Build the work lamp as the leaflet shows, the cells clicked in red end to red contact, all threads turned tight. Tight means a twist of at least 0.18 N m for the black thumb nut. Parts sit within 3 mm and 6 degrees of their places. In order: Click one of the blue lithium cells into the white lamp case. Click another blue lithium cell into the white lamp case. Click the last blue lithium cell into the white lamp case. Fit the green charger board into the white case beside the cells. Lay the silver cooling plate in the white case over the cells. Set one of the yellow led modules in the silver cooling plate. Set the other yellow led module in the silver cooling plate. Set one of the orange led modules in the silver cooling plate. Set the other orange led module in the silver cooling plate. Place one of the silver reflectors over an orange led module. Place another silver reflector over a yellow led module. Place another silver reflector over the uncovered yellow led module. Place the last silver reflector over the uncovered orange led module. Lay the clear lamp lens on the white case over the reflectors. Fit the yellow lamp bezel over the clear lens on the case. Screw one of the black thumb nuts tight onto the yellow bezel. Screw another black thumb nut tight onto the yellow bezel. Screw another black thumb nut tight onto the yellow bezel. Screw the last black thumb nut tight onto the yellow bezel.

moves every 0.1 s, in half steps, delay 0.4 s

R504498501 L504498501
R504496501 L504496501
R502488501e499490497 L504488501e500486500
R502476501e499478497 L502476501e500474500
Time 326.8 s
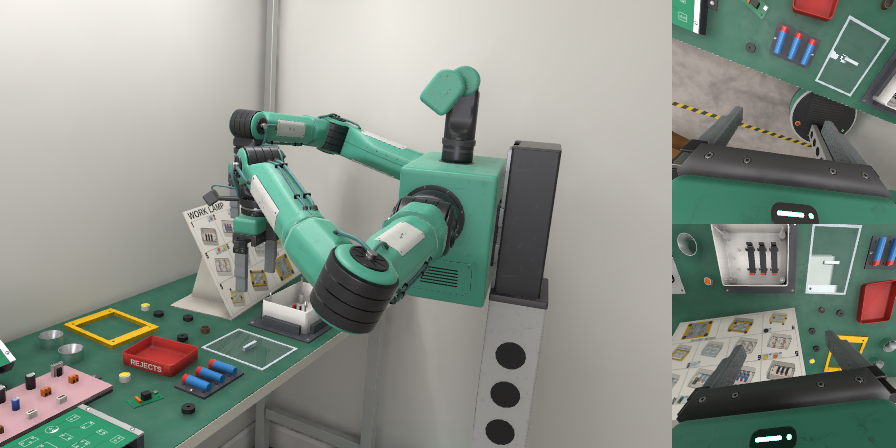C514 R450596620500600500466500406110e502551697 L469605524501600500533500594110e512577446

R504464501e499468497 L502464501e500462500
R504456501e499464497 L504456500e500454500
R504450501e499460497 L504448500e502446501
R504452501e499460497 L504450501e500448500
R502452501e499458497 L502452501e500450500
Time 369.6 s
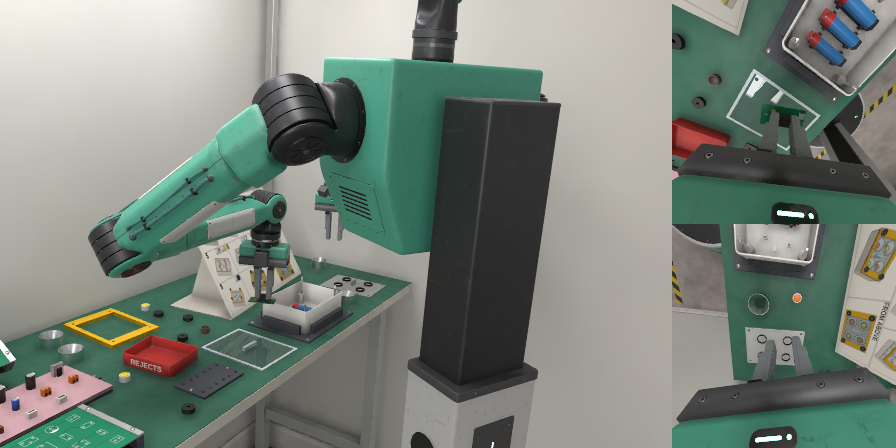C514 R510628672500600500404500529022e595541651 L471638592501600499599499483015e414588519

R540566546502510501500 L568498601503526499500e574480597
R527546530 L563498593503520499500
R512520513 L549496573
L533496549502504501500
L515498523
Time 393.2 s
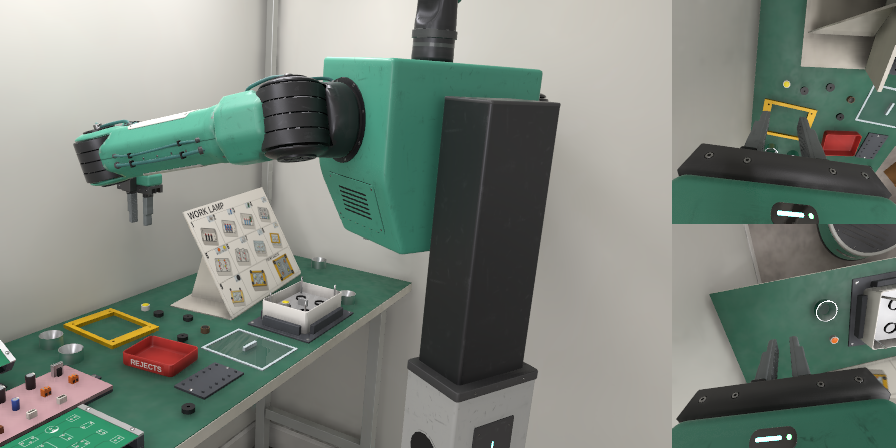C514 R532623678500600500450501413016e615533649 L385611623501600500587499450038e399552530

L503574497
L501574496
L501574496
L503574497
L508568495
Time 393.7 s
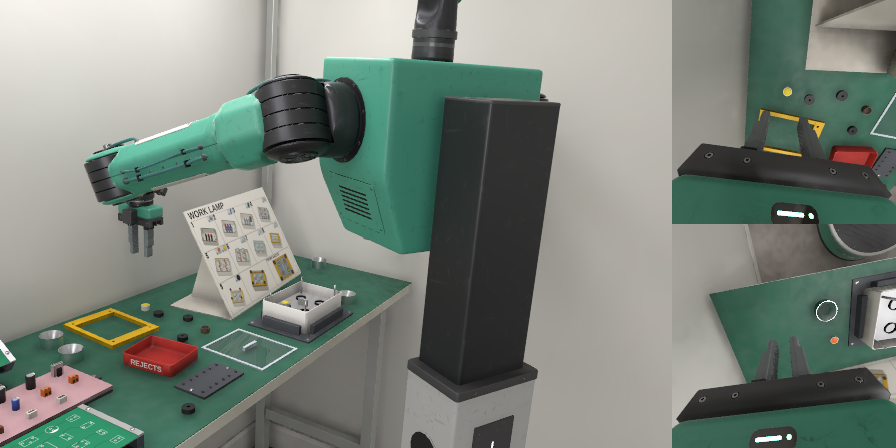C514 R532623678500600500450501413016e615533649 L385632623501600500587499450038e404561533

L511558494
L510538495
L506516496
hold
hold
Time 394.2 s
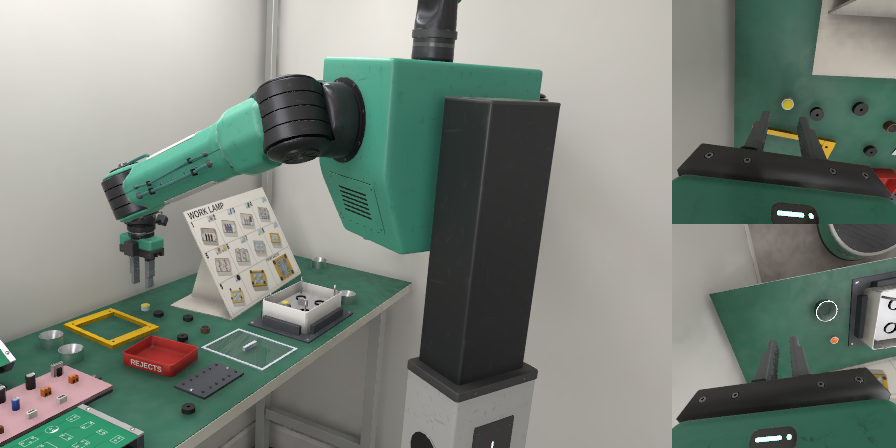C514 R532623678500600500450501413016e615533649 L386652623501600500587499450038e410570536

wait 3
L501496496
hold
hold
L503496499
hold
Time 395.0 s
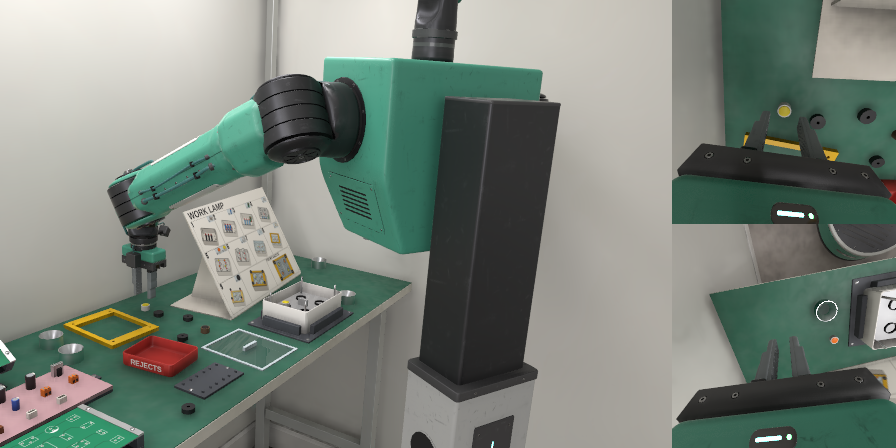C514 R532623678500600500450501413016e615533649 L387655623501600500587500450038e411571536

L501500498
L501516498
L503530499
L504536500
L503532499
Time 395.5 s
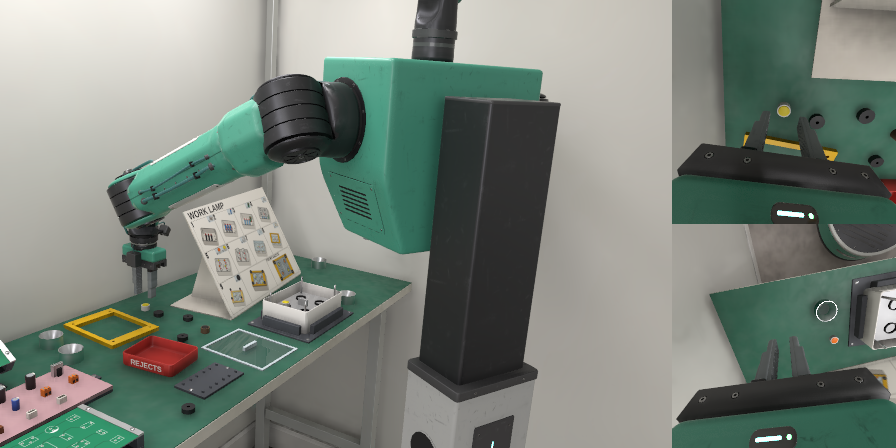C514 R532623678500600500450501413016e615533649 L387655623501600500587500450038e411571536

L501520496
hold
hold
L501498496500500500462
hold
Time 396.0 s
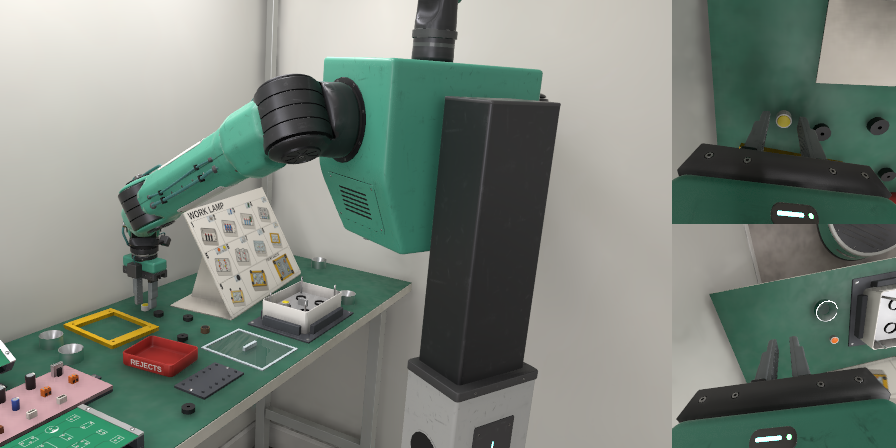C514 R532623678500600500450501413016e615533649 L387663623501600500587499450038e415574540

hold
hold
hold
hold
L502474494e488486498
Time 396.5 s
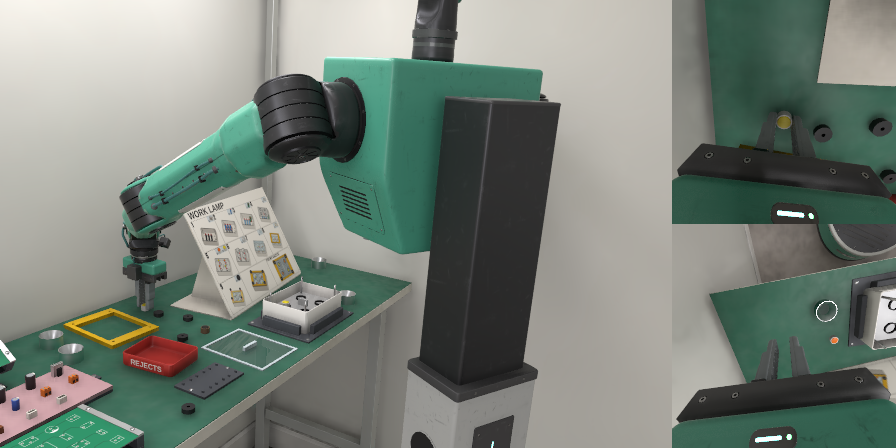C514 R532623678500600500450501413016e615533649 L387663623501600500587499450020e415574540

L508450486
L524438460500496500500
L547440433500492500500
L571446422500492500500
L595454427499490497500e465492424
L611460440499490497500e479494445
L621464448499490497500e489500462
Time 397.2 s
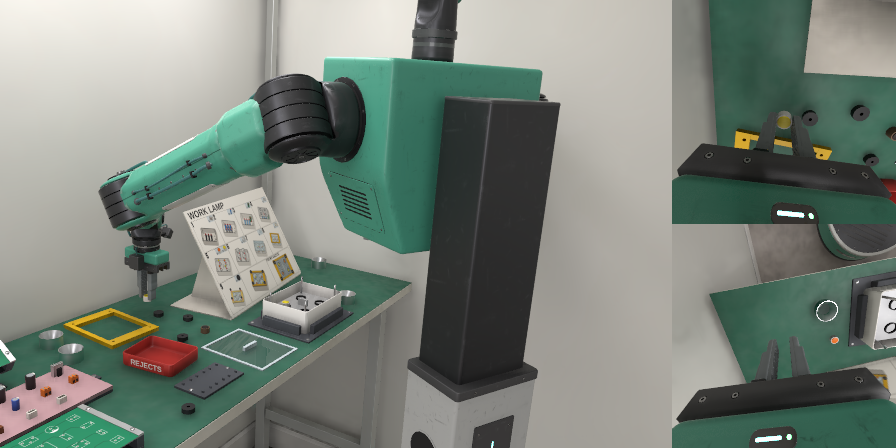C514 R532623678500600500450500413016e615533649 L392652616500600500588500453020e405570526

L625468460499492497500
L627472470498494499500
L631476488
L630480507
L627486526500502500500
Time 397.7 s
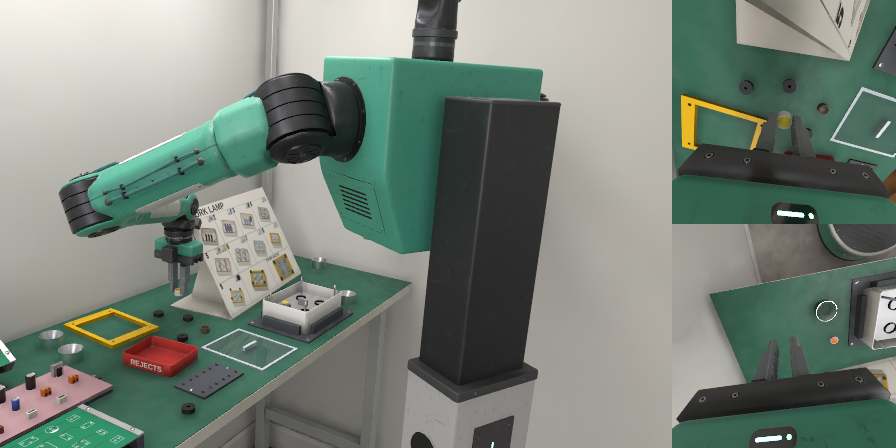C514 R532623678500600500450501413016e615533650 L420642600501600501592500460020e399569510

L627490536500506500500e546524582
L624492546501508498500e553520589
L622494551501508498500e562520590
L622498551501508498500
L620502551500508500500
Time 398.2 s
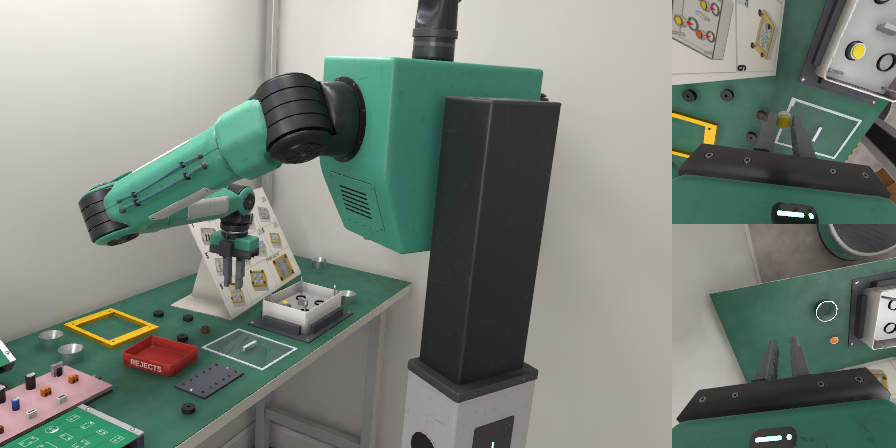C514 R532623678500600500450501413016e615533650 L454637603500600500591499460020e406575523

L617502552500508500500
L611504551502508501500
L589502541502506501500
L564500529
L533500515501502498500
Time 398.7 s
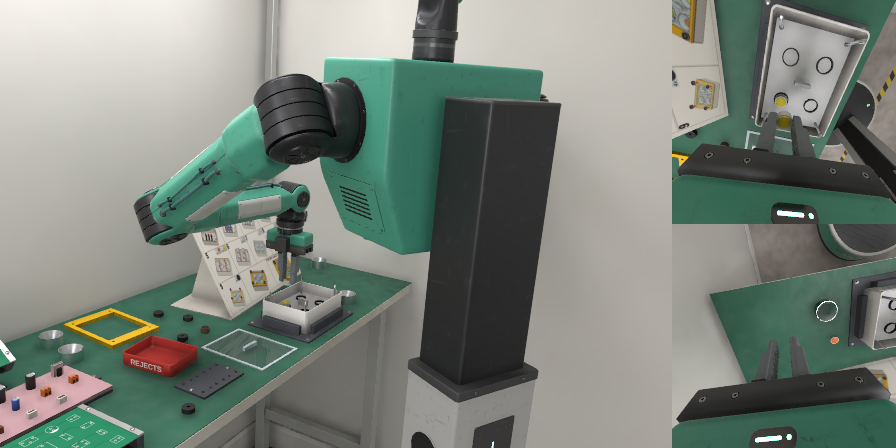C514 R533623678500600500450501413016e615533650 L486637617501600499588499453020e426580546

hold
L499498497
hold
hold
L499512497
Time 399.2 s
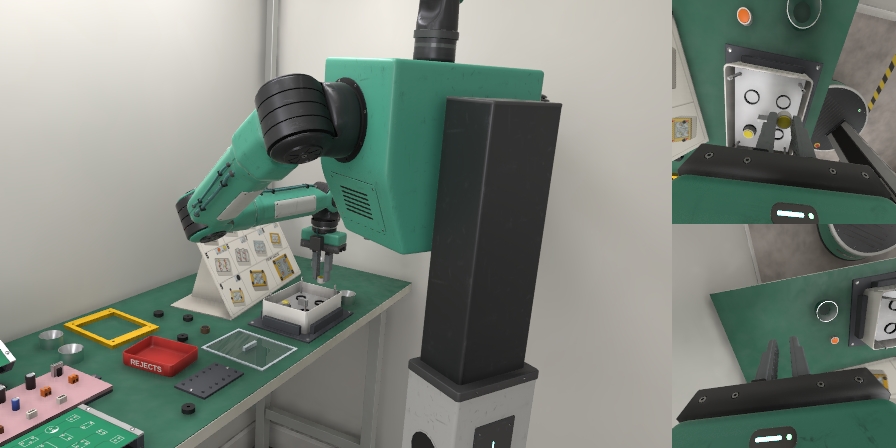C514 R533623678500600500450501413016e615533650 L501638624501600499587499450020e438582555

L496530499
L497546497e508510497
L499552497502500501500
L499544497
L499532497
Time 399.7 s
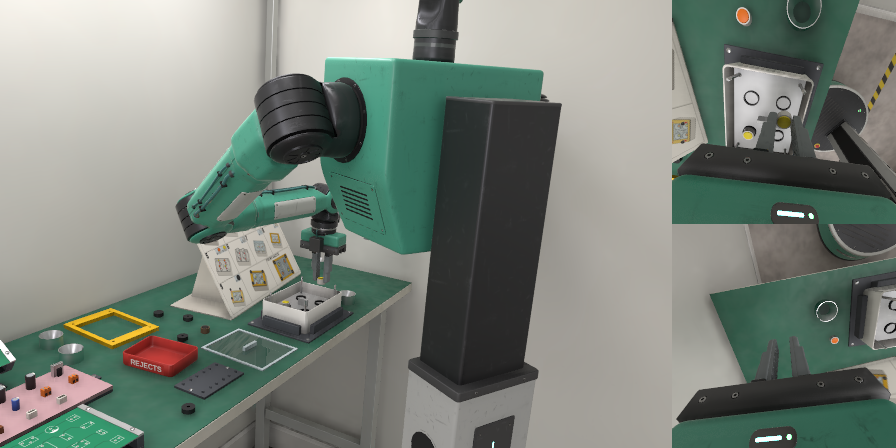C514 R533623678500600500450500413016e615533650 L501641625501600499587499450020e438583555

L499522497
L500520496
hold
L501502498
hold
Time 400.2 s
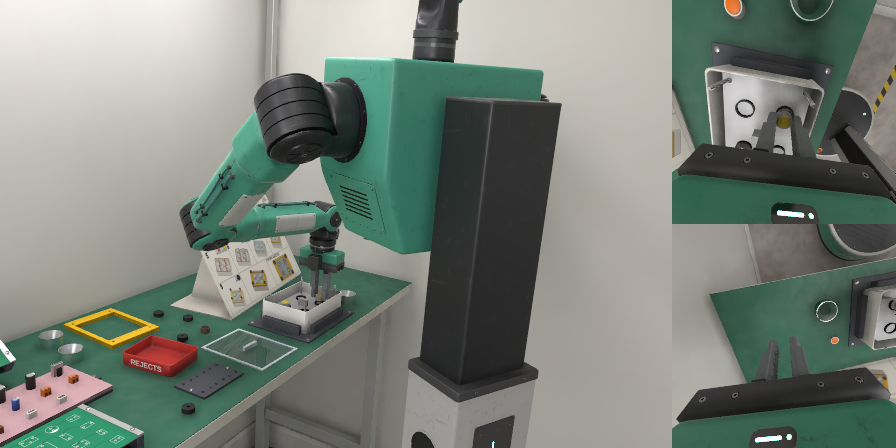C514 R533623678500600500450501413016e615533650 L500652625501600500587499450020e440586553

hold
L501502498500500500510
L501502498500500500509
hold
L499496497
R493502495500504500522 L499488497
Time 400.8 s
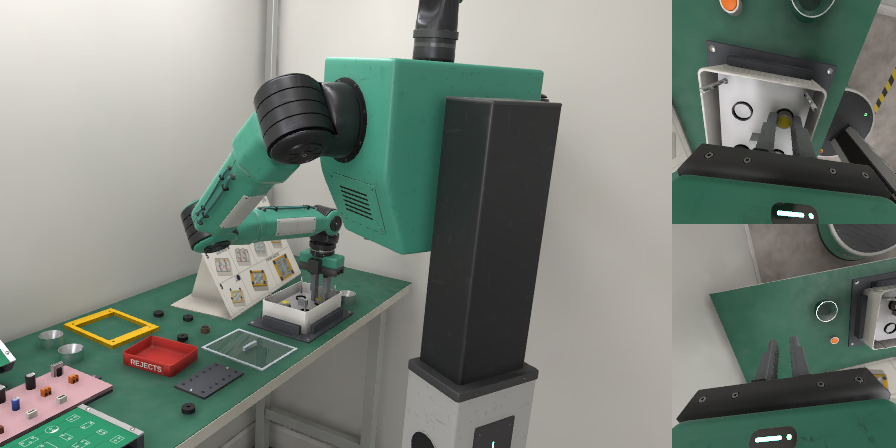C514 R533623678500600500450501413016e615533650 L501653624501600500587499450029e441586553

R479516488500510500500 L499466497
R462530481500522500500 L495440496
R450538479500542500500 L488414487
R447542477500556500500 L473408470
R445544475502564501500 L448424446e432472470
